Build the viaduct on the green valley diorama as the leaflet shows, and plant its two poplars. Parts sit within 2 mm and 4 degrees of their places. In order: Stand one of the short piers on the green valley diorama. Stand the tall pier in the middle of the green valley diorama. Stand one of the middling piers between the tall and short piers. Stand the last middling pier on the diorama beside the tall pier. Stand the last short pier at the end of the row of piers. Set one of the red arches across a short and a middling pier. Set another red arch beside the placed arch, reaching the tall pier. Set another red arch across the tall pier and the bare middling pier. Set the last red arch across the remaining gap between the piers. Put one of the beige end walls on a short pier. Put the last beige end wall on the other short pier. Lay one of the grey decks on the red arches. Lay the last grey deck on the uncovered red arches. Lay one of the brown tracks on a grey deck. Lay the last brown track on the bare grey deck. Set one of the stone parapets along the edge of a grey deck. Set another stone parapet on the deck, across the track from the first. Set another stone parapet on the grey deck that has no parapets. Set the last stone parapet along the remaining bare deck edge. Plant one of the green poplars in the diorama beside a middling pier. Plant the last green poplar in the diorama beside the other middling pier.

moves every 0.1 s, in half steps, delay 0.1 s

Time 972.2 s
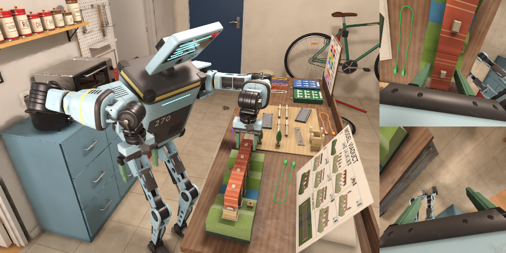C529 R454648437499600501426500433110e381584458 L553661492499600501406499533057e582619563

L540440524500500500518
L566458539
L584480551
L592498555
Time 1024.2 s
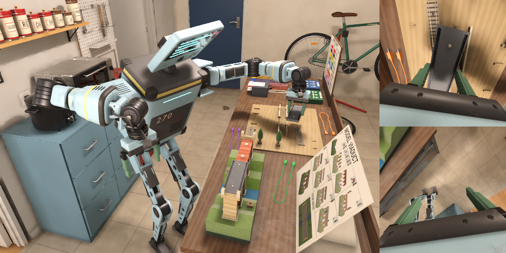C529 R455648443499600501426500433110e382584465 L632671577501600500412501547060e590625642

L439472415500498502500e516486456
L439472415500496500500e516484448
L439472415500496500500e514488448
L439472415498496500500e513486440
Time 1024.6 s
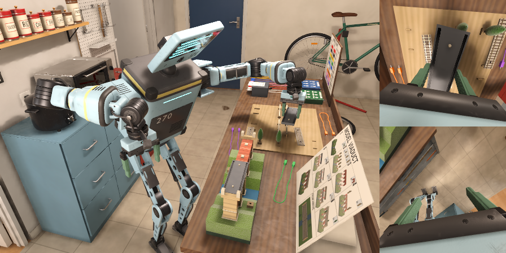C529 R455648443500600501426500433110e382584465 L619665559501600500411501545060e593622631

L439474415e511486436
L439470415500498500500e509486428
L437472415500496500500e505482428
L439472415
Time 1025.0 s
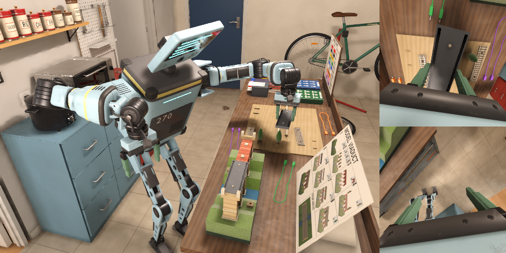C529 R455648443499600501426500433110e382584465 L606659541501600500410501543060e595619616

L439470415500496500500
L439474417500496502500
L439472417
L439472417498498500500e483476418
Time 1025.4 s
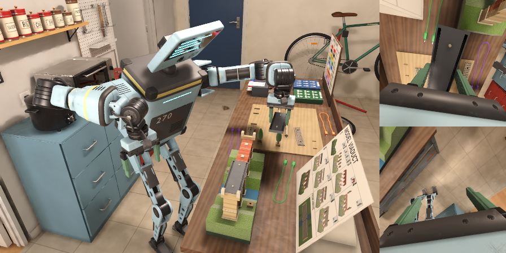C529 R455648443499600501426500433110e382584465 L592653522500600500409500540060e594615598

L439472415498496500500e475472414
L439472417500496500500
L439468415
L439476415500496500500
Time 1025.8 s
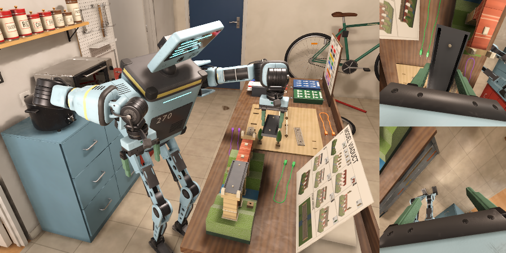C529 R455648443499600501426500433110e382584465 L579648504500600500408500538060e587610579

L439472415
L439474417498496498500e443478416
L437482417498496498500e435476419
L439494417500496500500
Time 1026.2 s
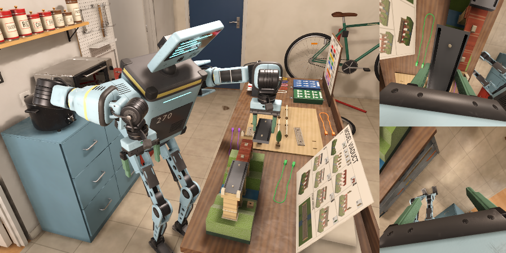C529 R455648443499600501426500433110e382584465 L566642486500600500406500535060e575606560

L451524430
L466544448
L482548474
L494536492
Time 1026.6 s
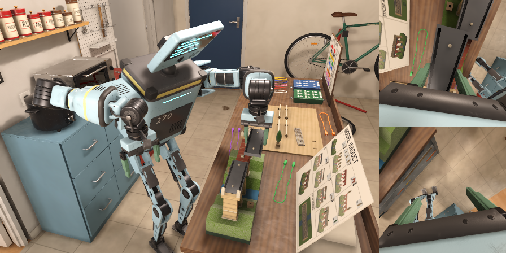C529 R455648443499600501426500433110e382584465 L557650474500600501406500534060e565609549

L500522500
L500510502
hold
L500500500
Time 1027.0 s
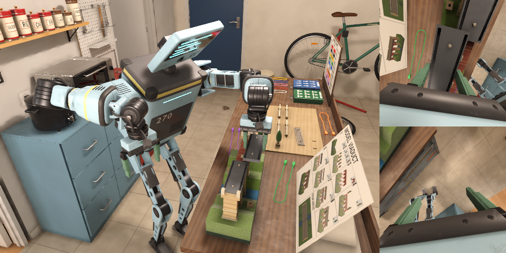C529 R455648443500600501426500433110e382584465 L557653474500600500406500534060e566611550

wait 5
L494498504
L488500510
L478500518500498500500
L470502524e518498520
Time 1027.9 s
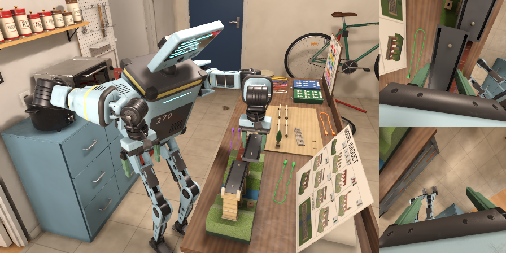C529 R455648443500600501426500433110e382584465 L556653476500600500406500534060e568611551

L468502524500500502500e516496518
L474502520
L484502510
L494508506
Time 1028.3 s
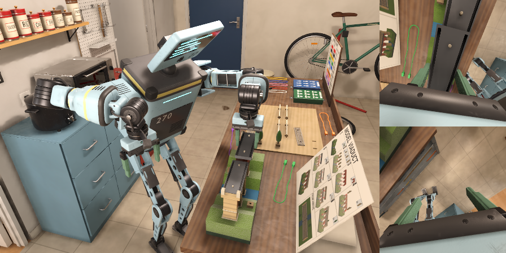C529 R455648443500600501426500433110e382584465 L550654480500600500406500534060e570611554

L498510502
L500510502
L500510500
L500510500
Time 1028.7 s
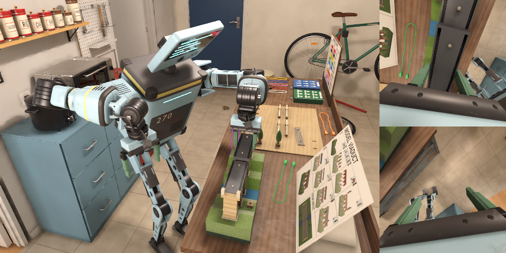C529 R455648443499600501426500433110e382584465 L549656481499600500406499534060e571613554

L500512500
L500510500
L500510500
L500510500
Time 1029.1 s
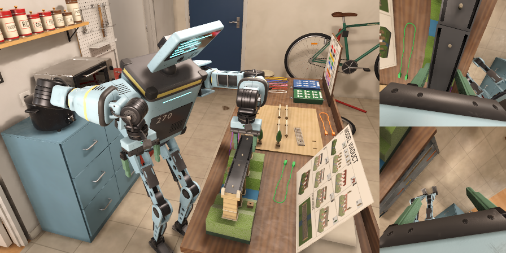C529 R455648443499600501426500433110e382584465 L549658481499600500406499534060e571614554

hold
hold
hold
L500502500500500500514
hold
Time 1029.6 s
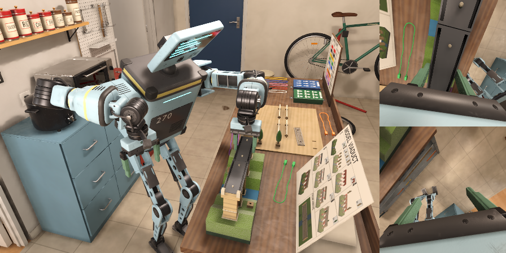C529 R455648443500600501426500433110e382584465 L549659481499600500406499534060e572614554

hold
hold
L500498500
L500488500
L500472500
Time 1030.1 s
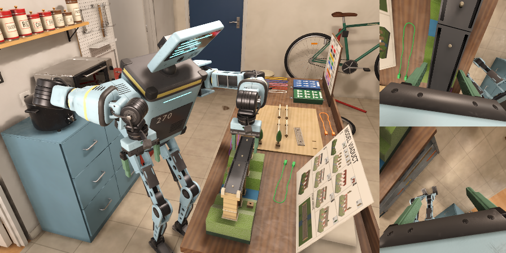C529 R455648443499600501426500433110e382584465 L549659481499600500406499534074e571614554

L500448502
L502428510500500500476
L508428536e516460528
L517444566e536468554
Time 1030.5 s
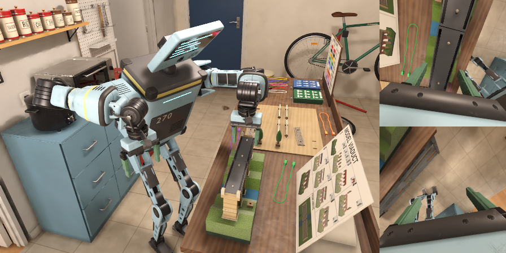C529 R455648443500600501426500433110e382584465 L550647483499600500406499534065e572607557

L525476588500498500500e555486576
L527508600502498500500e559496588
L527522602e553492592
L525530600504500500500e547502592
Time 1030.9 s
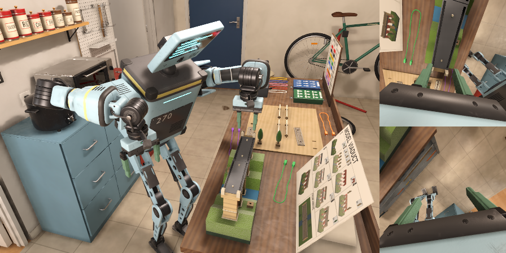C529 R455648443500600501426500433110e382584465 L555644502500600500406500533050e584605574

L525532600
L525534600
L527534600502498500500
L527534600504498500500
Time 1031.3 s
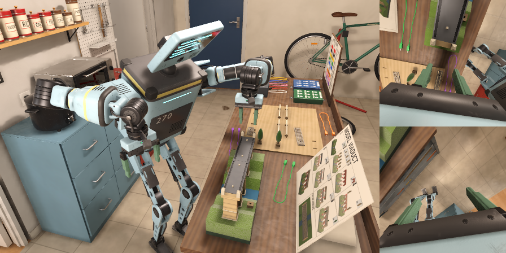C529 R455648443500600501426501433110e382584465 L560650523501600501406500533050e592609595

L525532600
L525532600e509520604
L525532600502500500500
L525534598
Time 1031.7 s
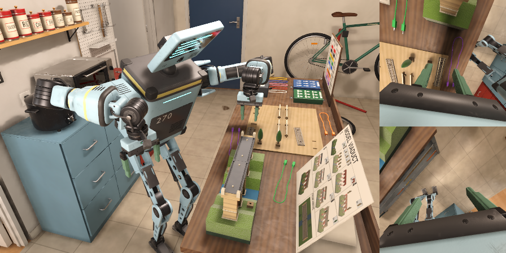C529 R455648443500600501426501433110e382584465 L566657544501600502405500532050e594614617

L525540596504498498500
L525548592
L521564580
L517576564502500500500
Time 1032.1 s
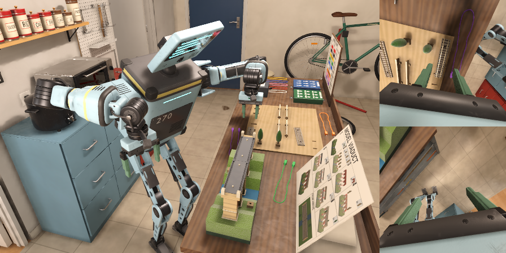C529 R455648443500600501426501433110e382584465 L571667565502600503405501531050e591622639

L510584538
L504582514
L500564502
L500540500
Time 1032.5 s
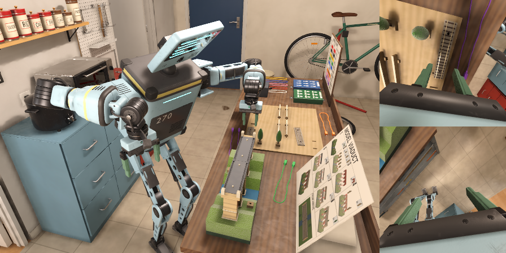C529 R455648443500600501426500433110e382584465 L573684571501600504405500532050e589627645

L500520500
L500510500
hold
hold
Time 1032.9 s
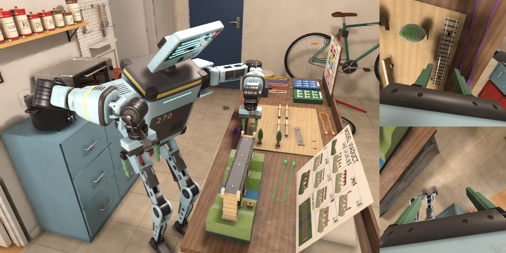C529 R455648443500600501426500433110e382584465 L573688572502600504405500531050e589628644

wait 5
L502508500
L502516500500500502500
L502526500
L504530500
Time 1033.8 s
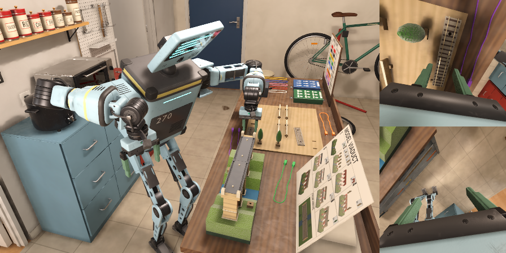C529 R455648443499600501426500433110e382584465 L573691571501600504405499531050e589629644

L504524500502500500500
L500514500
hold
hold
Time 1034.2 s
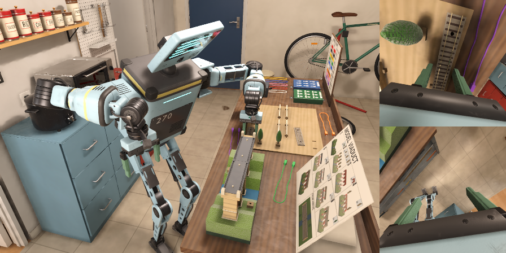C529 R455648443499600501426500433110e382584465 L574695572501600505405499531050e589630644

L500500500498500500460
L500500500500500500460
L500500500500500500460
L500500500500500500466
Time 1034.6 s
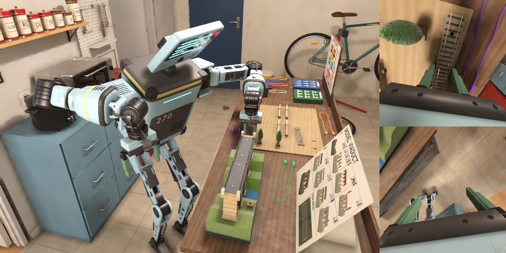C529 R455648443500600501426500433110e382584465 L574695572501600505405499531033e589630644

hold
hold
L500486500
L500468500
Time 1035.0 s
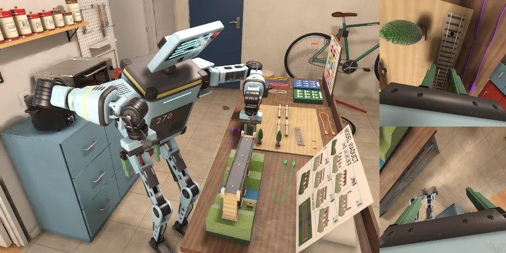C529 R455648443499600501426500433110e382584465 L574694572501600505405499531033e589630644

L500442500
L500418500
L500398500e500468498
L500390500e502464496
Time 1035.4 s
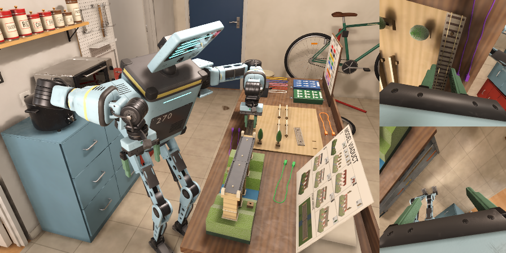C529 R455648443500600501426500433110e382584465 L574677572501600505405499531033e589625645

L500388498
L498392492
L494400468
L487416440
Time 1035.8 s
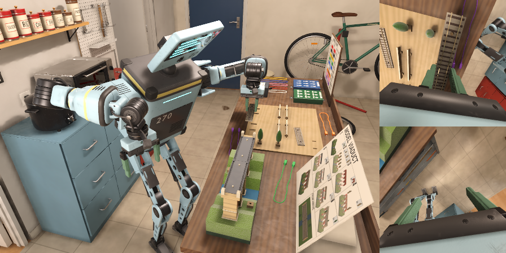C529 R455648444499600501426500433110e382584465 L573654569501600504405499531033e590618639

L483442414500500502500e521460402
L479466398498500500500e515462394
L477484390496500500500e509472392
L477492388e501478388
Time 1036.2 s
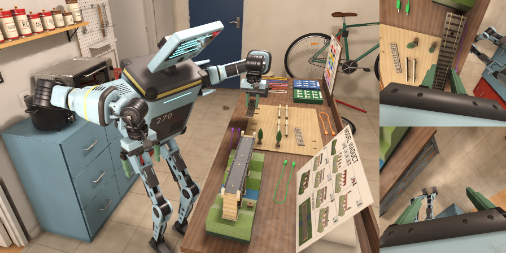C529 R455648443499600501426500433110e382584465 L569645548500600504405499532033e594610616

L477496388e495484392
L477496388496502500500e487486394
L477496388e479486396
L479496388
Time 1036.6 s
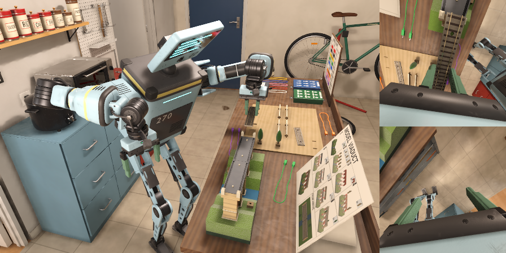C529 R455648443499600501426500433110e382584465 L564644524500600503405499532033e591607593

L479496390
L477496390496502498500
L479500388
L479504390496502500500
